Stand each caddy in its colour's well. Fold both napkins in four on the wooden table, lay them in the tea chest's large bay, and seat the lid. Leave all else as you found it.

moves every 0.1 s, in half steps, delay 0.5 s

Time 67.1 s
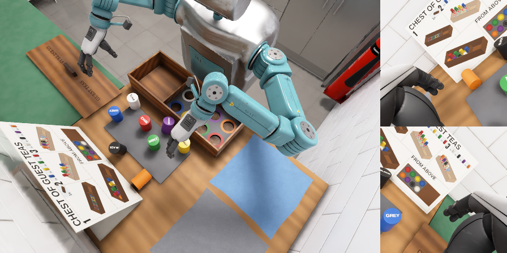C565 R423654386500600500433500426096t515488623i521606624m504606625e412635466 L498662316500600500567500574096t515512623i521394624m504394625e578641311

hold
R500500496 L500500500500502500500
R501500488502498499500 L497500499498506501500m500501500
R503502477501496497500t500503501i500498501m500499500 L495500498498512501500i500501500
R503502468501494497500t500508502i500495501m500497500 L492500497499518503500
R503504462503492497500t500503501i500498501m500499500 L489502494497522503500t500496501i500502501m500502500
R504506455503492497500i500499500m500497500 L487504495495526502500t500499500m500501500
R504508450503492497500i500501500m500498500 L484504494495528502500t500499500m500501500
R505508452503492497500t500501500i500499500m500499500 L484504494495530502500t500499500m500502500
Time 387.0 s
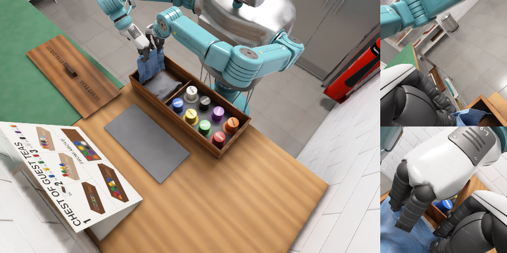C565 R456669410500600500574500433000t515537625i521550626m503550625e429648488 L469669423500600500574500433000t513463624i521450625m502450625e539620357

hold
hold
R500504500 L500504500
R499512498 L501510497
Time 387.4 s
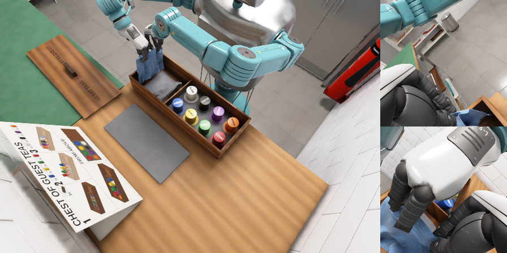C565 R456669410500600501574500433000t515537625i521550626m503550625e429649488 L468669423500600500574500433000t513463624i521450625m502450625e538621358

R501520497499500503500 L501520497e501502497
R502524495 L503524497
R504528494 L506528493e503516488
R507530490 L509528490e501530482
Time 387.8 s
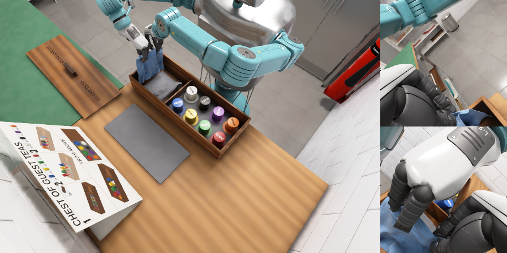C565 R456670410500600500574500433000t515537625i521550626m503550625e429649488 L468670423500600500574500433000t513463624i521450625m502450625e538621358

R513528485 L513526485e507528477
R518524481 L519524483501500502500e514516476
R520522480501500502500 L522524480
R522522480 L522524480501500502500
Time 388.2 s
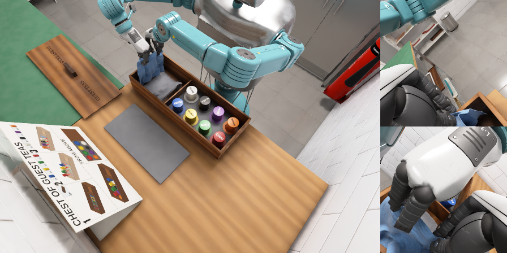C565 R456674409499600500574501433000t515537625i521550626m503550625e429651489 L469674423500600500574500433000t513463624i521450625m502450625e538623357

R522524480501500502500 L520524480
R520526480503500501500 L521524482501500502500
R518526481e500502480 L521524482
R518526481501500502500 L518526481
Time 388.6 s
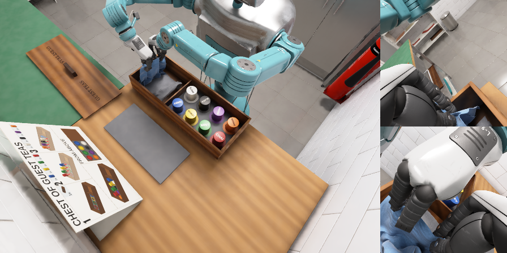C565 R460680406499600500574501433000t515537625i521550626m503550625e429653486 L472680419499600501574501433000t513463624i521450625m502450625e541627351

R519524483 L519526483
R519524483 L519524483
R518524481 L521524482503500501500
R518524481501500502500 L520524480e522508481
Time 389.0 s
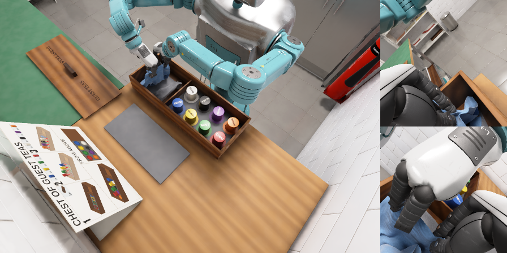C565 R464685401498600502574503433000t515537625i521550626m503550625e429654481 L476685415498600501574503433000t513463624i521450625m502450625e545629347

R520522480 L520522480
R521522482 L522522481
R520522480 L522522481501500502500
R520520480503500501500 L522520481
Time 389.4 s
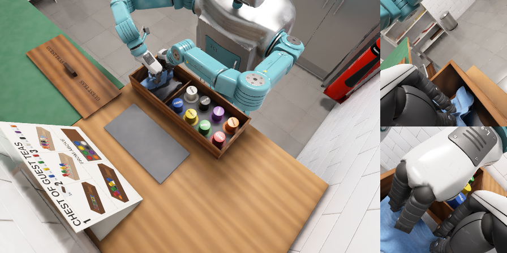C565 R468691398497600502574503433000t515537625i521550626m503550625e429656477 L480690411497600502574503433000t513463624i521450625m502450625e549633343

R519518483 L519518483
R516514486 L516514486
R510510489 L511510491
R508506492 L508506494
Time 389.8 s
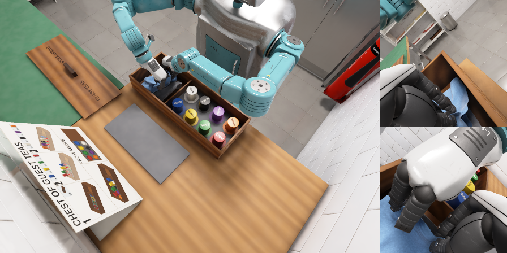C565 R472695394497600503574504433000t515537625i521550626m503550625e430658472 L485695407496600503574504433000t513463624i521450625m502450625e554634339

L505504496
hold
R500500500 L500500500
hold
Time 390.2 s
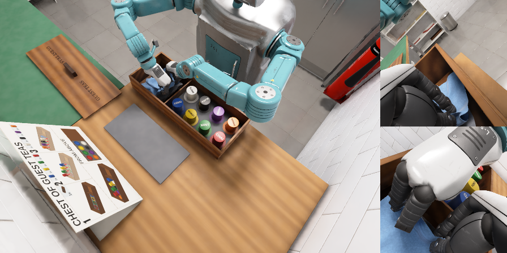C565 R476698390496600504574505433000t515537625i521550626m503550625e431659468 L488698404496600503574505433000t513463624i521450625m502450625e557636336

Lt507460479
Rt504532485i498480490m502491495 L500500500501500502500t505468485i498519490m503508495
Rt501516495i499493496m501499498 Lt503484495i499506497m502502498
Rt500500499i500510501m501508500 Lt502501500i500493500m501492500
Rt500502500i500504500m500504500 Lt502499500i500496500m501496500
Rt500495500i500509499m501508500 L500500500502500499500t502506500i500491499m502491500
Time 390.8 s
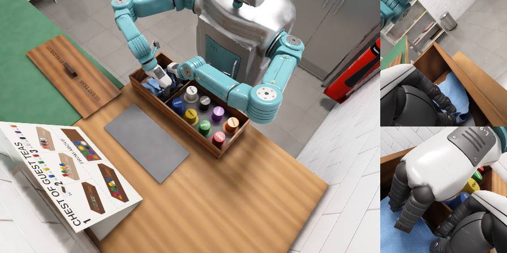C565 R476699390496600504574505433000t515537625i521550626m503550625e431660468 L489699403496600503574505433000t513462624i521450626m502450625e558637336

R500502500t500496500i500503499m500503500 Lt502503500i500495499m501497500
Rt500493500i500507500m500507500 Lt501508500i500491499m501493500
Lt500505500i500495500m500496500
Li500497501
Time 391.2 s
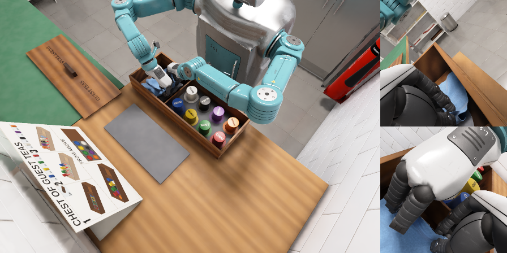C565 R476699390496600504574505433002t515538624i521556626m504556625e431660468 L489699404496600503574506433002t514462624i521445626m503444625e558637336

Li500500501
hold
hold
hold
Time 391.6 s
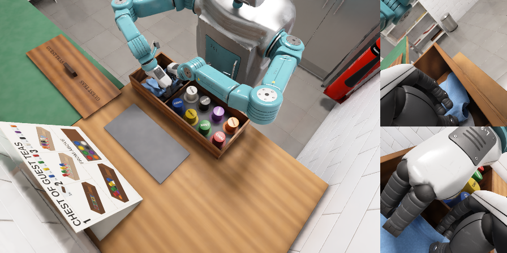C565 R476699390496600504574505433015t515532624i521562625m504562625e431660468 L489699404496600504574506433016t516469624i521437624m504438625e558637336

R498490501497500499500 L498488501497500497500
R498478501497500497500 L496474502495500493500
R497464503496500495500 L497456503495500493500
R496452502496502495500t500499500 L501444502496500495500t500501500i500499500m500499500e499458512
R495438502497502497500 L508430499497496499500
R493430503499504498500t500498500i500501500m500501500 L514424496498494501500t500502500m500499500
